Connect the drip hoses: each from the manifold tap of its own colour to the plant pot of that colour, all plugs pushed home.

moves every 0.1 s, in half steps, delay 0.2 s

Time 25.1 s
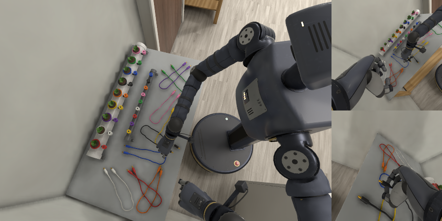C571 R489754282497600501452500412000t517535605i519557607m506545563r490542556l478542551e531713377 L515676235500600500583500444011t517471606i517434608m506457574r490460566l478461560e598642175

R471406539504476508500
R473406537504480512500
R475406533505482514500
R477404531505486514500
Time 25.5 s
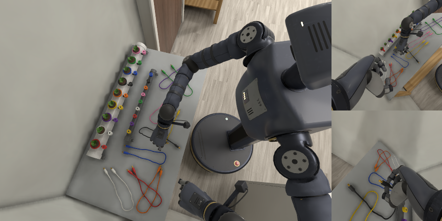C571 R482734290490599503469500405001t517535605i519557607m506545563r490542556l478542551e521703384 L515676235500600500583500444011t517471606i517434608m506457574r490460566l478461560e598642175

R477402531505488516500
R479402527507490518500
R481402525507494520500
R485400523505496522500
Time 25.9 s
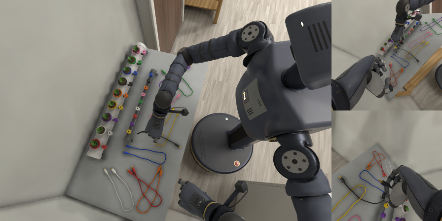C571 R477714297478597505478500403001t517535605i519557607m506545563r490542556l478542551e514694389 L515676235500600500583500444011t517471606i517434608m506457574r490460566l478461560e598642175

R487400521505498524500
R489398516507502526500
R490398512507504528500
R494398510507506530500
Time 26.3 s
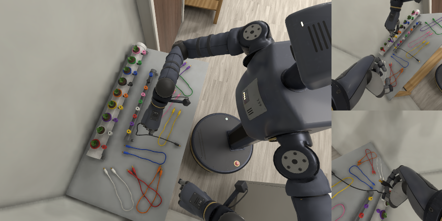C571 R473692301461592508479500402001t517535605i519557607m506545563r490542556l478542551e508683390 L515676235500600500583500444011t517471606i517434608m506457574r490460566l478461560e598642175

R494400508507508532500
R496400506509510534500
R498404504509512532500
R500408504511514532500
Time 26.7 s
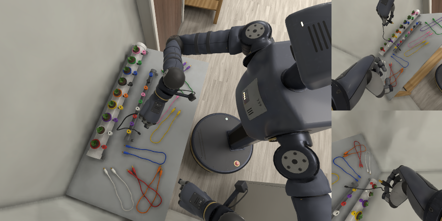C571 R471670303441579516474500404001t517535605i519557607m506545563r490542556l478542551e502671387 L515676235500600500583500444011t517471606i517434608m506457574r490460566l478461560e598642175

R500414502511516532500
R500428500509514526500
R500444500509510520500
R500458502507508514500
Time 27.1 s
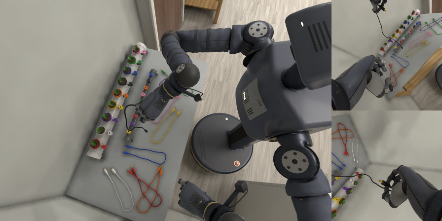C571 R471651304428564528464500407001t517535605i519557607m506545563r490542556l478542551e498658380 L515676235500600500583500444011t517471606i517434608m506457574r490460566l478461560e598642175

R500470500504504510500
R500486500
hold
R500500502
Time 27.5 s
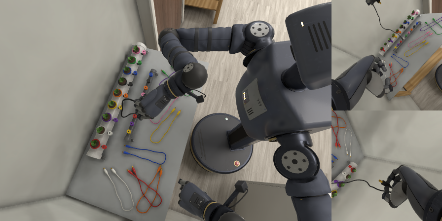C571 R470644304425557533460500408001t517535605i519557607m506545563r490542556l478542551e497652378 L515676235500600500583500444011t517471606i517434608m506457574r490460566l478461560e598642175

hold
hold
hold
hold
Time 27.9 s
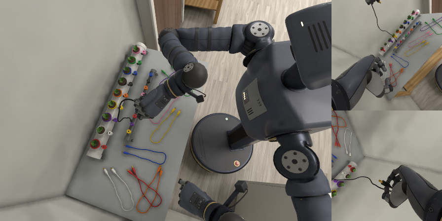C571 R470644305425557533460500408001t517535605i519557607m506545563r490542556l478542551e497652378 L515676235500600500583500444011t517471606i517434608m506457574r490460566l478461560e598642175

hold
hold
hold
hold
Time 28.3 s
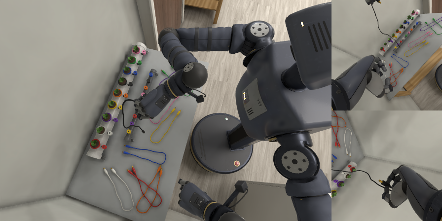C571 R470644304425557533460500408001t517535605i519557607m506545563r490542556l478542551e497653378 L515676235500600500583500444011t517471606i517434608m506457574r490460566l478461560e598642175

hold
hold
hold
hold
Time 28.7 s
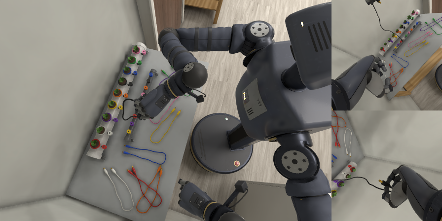C571 R470644305425557533460500408001t517535605i519557607m506545563r490542556l478542551e497653378 L515676235500600500583500444011t517471606i517434608m506457574r490460566l478461560e598642175

hold
hold
hold
hold
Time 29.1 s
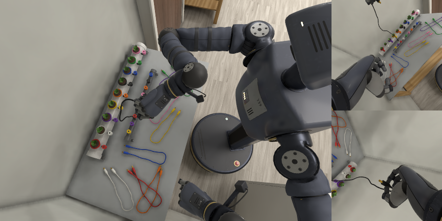C571 R470644305425557533460500408001t517535605i519557607m506545563r490542556l478542551e497653378 L515676235500600500583500444011t517471606i517434608m506457574r490460566l478461560e598642175

hold
hold
hold
hold
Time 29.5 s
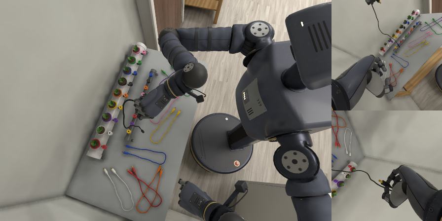C571 R470644305425557533460500408001t517535605i519557607m506545563r490542556l478542551e497653378 L515676235500600500583500444011t517471606i517434608m506457574r490460566l478461560e598642175

hold
hold
hold
hold
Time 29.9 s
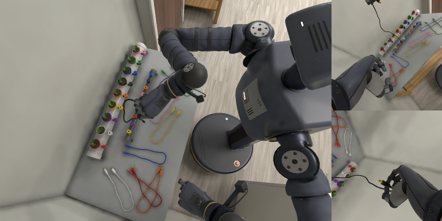C571 R470644305425557533460500408001t517535605i519557607m506545563r490542556l478542551e497653378 L515676235500600500583500444011t517471606i517434608m506457574r490460566l478461560e598642175

hold
hold
hold
Rt504517491r500501500
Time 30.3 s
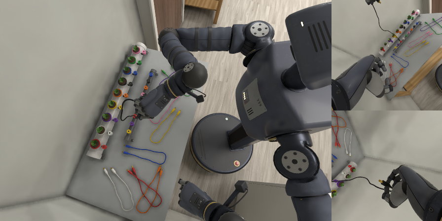C571 R470644305425557533460500408001t517535605i519557607m506545563r490542556l478542551e497653378 L515676235500600500583500444011t517471606i517434608m506457574r490460566l478461560e598642175

hold
hold
R513504479500496502500
R526510457500490502500e497498474
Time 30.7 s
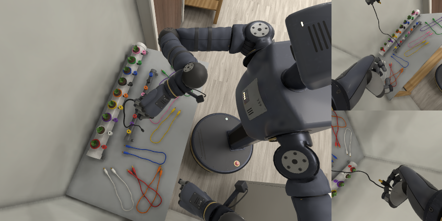C571 R470644305425557533460500408001t518535606i519557607m506545563r490543556l478542551e497653378 L515676235500600500583500444011t517471606i517434608m506457574r490460566l478461560e598642175

R541522432502482504500e497496464
R549532420502474506500e499502462
R551548420502472508500
R545564430500474508500
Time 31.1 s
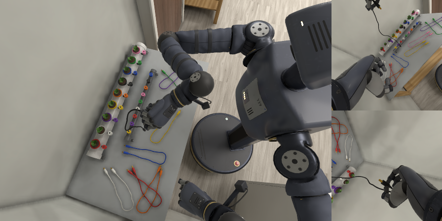C571 R478649291420555524472500404001t518535606i519557607m506545563r490543556l478542551e496652371 L515676235500600500583500444011t517471606i517434608m506457574r490460566l478461560e598642175

R532582449500478508500
R521594469500480508500
R508604494500482508500
R499606516500484508500
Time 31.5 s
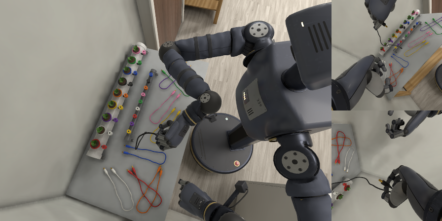C571 R485665279414549510488500401001t518535606i519557607m506545563r490543556l478542551e498662367 L515676235500600500583500444011t517471606i517434608m506457574r490460566l478461560e598642175

R492600540500488508500e523552581
R486592557500490506500e528542597
R483582571500494506500e536538605
R479574579500496508500e542528606
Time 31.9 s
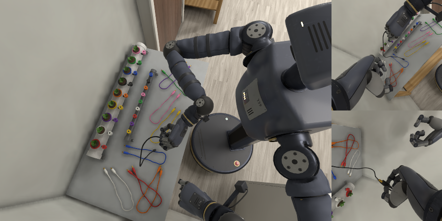C571 R483686286410544502498500400001t518535606i519557607m506545563r490543556l478542551e502674384 L515676235500600500583500444011t517471606i517434608m506457574r490460566l478461560e598642175

R477566585500498508500
R477560589500500508500
R477556591500504508500
R477552591500506508500
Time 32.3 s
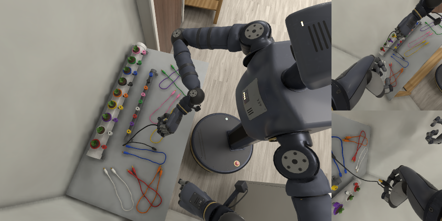C571 R479701303408539500500500400001t518535606i519557607m506545563r490543556l478542551e513679406 L515676235500600500583500444011t517471606i517434608m506457574r490460566l478461560e598642175

R479552593500510508500e559500574
R481550593500512508500
R483550593500514508500
R485550593500516508500
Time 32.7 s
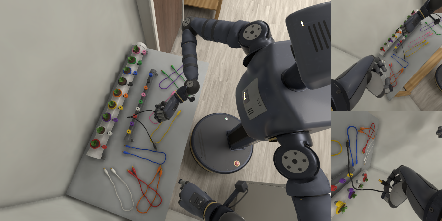C571 R474712323406533506493500400001t518535606i519557607m506545563r490543556l478542551e526680423 L515676235500600500583500444011t517471606i517434608m506457574r490460566l478461560e598642175

R488548595502520508500
R490546594502522508500e545496534
R492546594502524508500e539496529
R494546594502526508500e537500523
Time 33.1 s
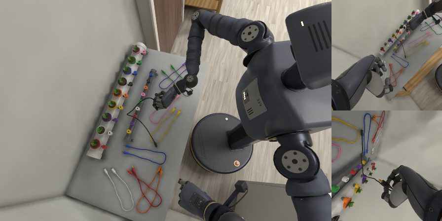C571 R472722344406528519480500402001t518535606i519557607m506545563r490543556l478542551e538680432 L515676235500600500583500444011t517471606i517434608m506457574r490460566l478461560e598642175

R496546594502528508500e533504517
R496546594502530508500e524506511
R494548594504534508500
R491550590504534506500
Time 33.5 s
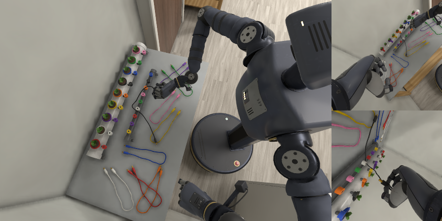C571 R470731365410522538461500408001t518535606i519557607m506545563r490543556l478542551e544680436 L515676235500600500583500444011t517471606i517434608m506457574r490460566l478461560e598642175

R485558579502532506500
R479564569502526504500
R464554557502516502500
R454536546
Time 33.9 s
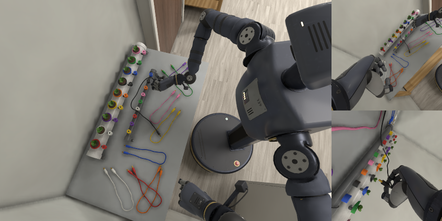C571 R468743383420518558441500419001t518535606i519557607m506545563r490543556l478542551e546685434 L515676235500600500583500444011t517471606i517434608m506457574r490460566l478461560e598642175

R451518536
R459508530e486490499
R471502523t502517491
R481500517
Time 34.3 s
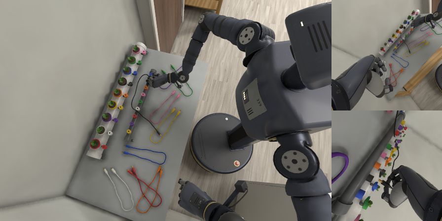C571 R458749392422517560439500421001t518535606i519557607m506545563r490543556l478542551e544686433 L515676235500600500583500444011t517471606i517434608m506457574r490460566l478461560e598642175

R490504506
R496504502
R500504500
hold
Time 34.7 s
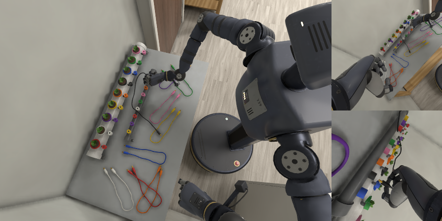C571 R455749394422517560439500421001t518535606i519557607m506545563r490543556l478542551e543686432 L515676235500600500583500444011t517471606i517434608m506457574r490460566l478461560e598642175

R500502498
hold
hold
hold
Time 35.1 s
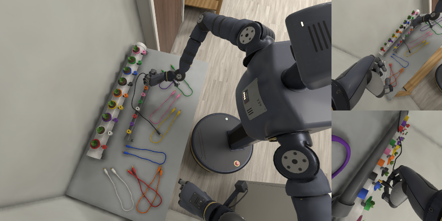C571 R455750394422517560439500421001t518535606i519557607m506545563r490543556l478542551e543686432 L515676235500600500583500444011t517471606i517434608m506457574r490460566l478461560e598642175

hold
hold
hold
hold
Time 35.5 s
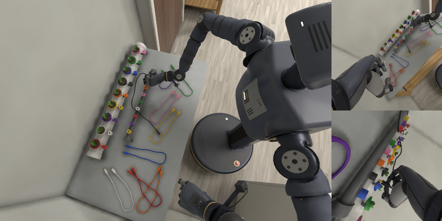C571 R455750394422517560439500421001t518535606i519557607m506545563r490543556l478542551e543686432 L515676235500600500583500444011t517471606i517434608m506457574r490460566l478461560e598642175

R500506500
R500512498
R500514498
R500512500
R502508498
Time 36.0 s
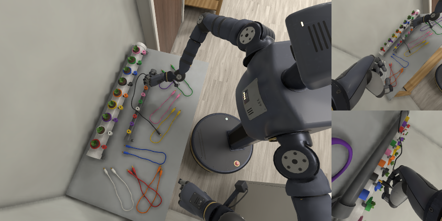C571 R455752394422517560439500421001t518535606i519557607m506545563r490543556l478542551e543687431 L515676235500600500583500444011t517471606i517434608m506457574r490460566l478461560e598642175

R504504496
R504502500
R504502502
R504502500
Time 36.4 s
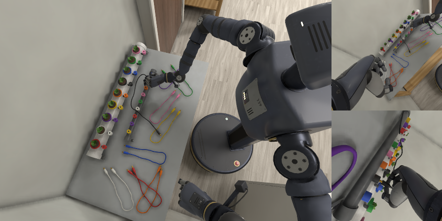C571 R455753393422517560439500421001t518535606i519557607m506545563r490543556l478542551e543688431 L515676235500600500583500444011t517471606i517434608m506457574r490460566l478461560e598642175

R506504498
R506504500
R506504502
R504506502
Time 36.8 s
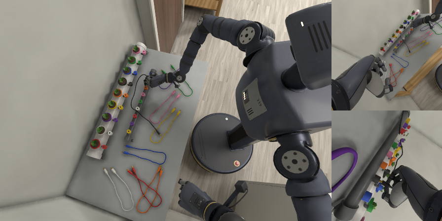C571 R456753393422517560439500421001t518535606i519557607m506545563r490543556l478542551e543688431 L515676235500600500583500444011t517471606i517434608m506457574r490460566l478461560e598642175

R502508500
hold
hold
hold
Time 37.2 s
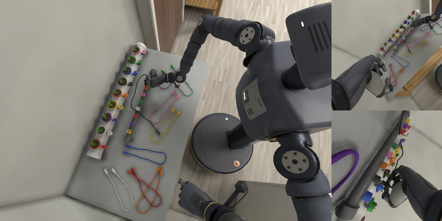C571 R456753393422517560439500421001t517535606i519557607m506545563r490543556l478542551e543688431 L515676235500600500583500444011t517471606i517434608m506457574r490460566l478461560e598642175

hold
R506510500
R508512500
R504512500
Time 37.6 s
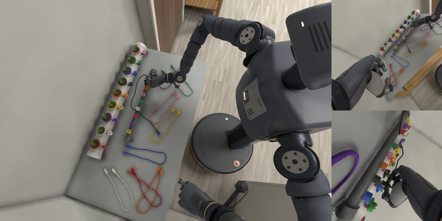C571 R456754393422517560439500421001t517535606i519557607m506545563r490543556l478542551e543688430 L515676235500600500583500444011t517471606i517434608m506457574r490460566l478461560e598642175

R498512502t502516490i504483489
hold
R504510502
hold
